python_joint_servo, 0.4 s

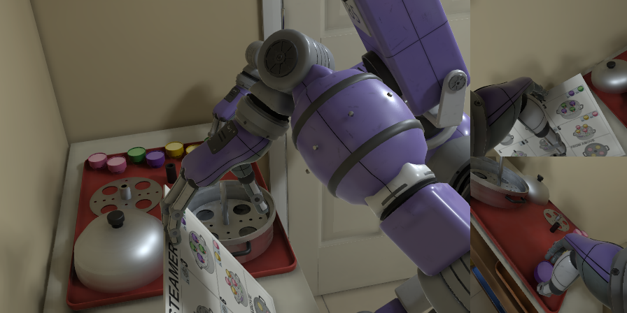R joints 16 53 60 122 81 -98 -13, 363 -451 39, 0 0 -100, 96 26 0, 52, tips 15 13 125, 24 80 126, 6 81 125, -10 40 66. L joints 155 44 -73 105 85 -102 60, 520 143 275, 0 0 -100, -100 0 0, 96, tips 15 12 123, 21 -106 124, 4 -106 125, -13 -107 122. Torso joints 238. Base. Camera 610 693 693, -18 -84 -51, -97 25 -7
right.servo_j([0.277, 0.923, 1.049, 2.122, 1.422, -1.702, -0.223])
right.gripper.move(0.052)
right.move_thumb(0.015, 0.013, 0.125)
right.move_index(0.024, 0.080, 0.126)
right.move_middle(0.006, 0.081, 0.125)
right.move_ring(-0.010, 0.040, 0.066)
left.servo_j([2.697, 0.760, -1.273, 1.829, 1.491, -1.772, 1.042])
left.gripper.move(0.096)
left.move_thumb(0.015, 0.012, 0.123)
left.move_index(0.021, -0.106, 0.124)
left.move_middle(0.004, -0.106, 0.125)
left.move_ring(-0.013, -0.107, 0.122)
torso.move(0.238)
base.move(0.000, 0.000, 0.000)

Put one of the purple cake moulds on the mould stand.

right.servo_j([0.274, 0.916, 1.048, 2.125, 1.417, -1.698, -0.228])
right.gripper.move(0.043)
right.move_thumb(0.015, 0.018, 0.125)
right.move_index(0.024, 0.075, 0.126)
right.move_middle(0.006, 0.076, 0.125)
right.move_ring(-0.010, 0.040, 0.065)
left.move_index(0.021, -0.107, 0.123)
